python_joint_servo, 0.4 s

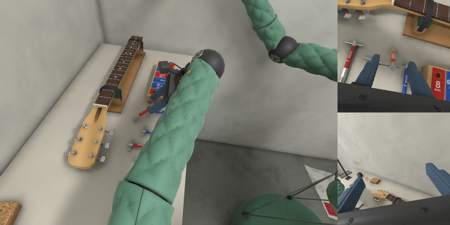R joints 75 2 -31 77 -85 62 -28, 879 210 460, 5 100 -7, 100 -6 -1, 110. L joints 78 69 -72 130 48 -108 -81, 670 429 96, 44 50 -75, 75 -67 0, 50. Torso joints 482. Camera 323 673 527, 50 -45 -74, -61 -79 8
right.servo_j([1.318, 0.040, -0.547, 1.349, -1.487, 1.081, -0.484])
right.gripper.move(0.110)
left.servo_j([1.355, 1.205, -1.265, 2.276, 0.844, -1.887, -1.410])
left.gripper.move(0.050)
torso.move(0.482)

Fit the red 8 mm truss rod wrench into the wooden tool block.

left.servo_j([1.387, 1.193, -1.227, 2.255, 0.921, -1.902, -1.449])
left.gripper.move(0.040)
